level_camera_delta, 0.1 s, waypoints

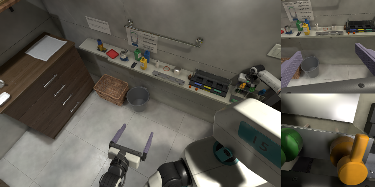R 721 1090 684, 2 100 5, -89 0 46, 50. L -60 723 240, 32 42 85, 94 -4 -33, 128. Base. Camera 1111, -5 85 53, 100 6 0

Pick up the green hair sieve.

R501501500500500500480 L499500499500500500460
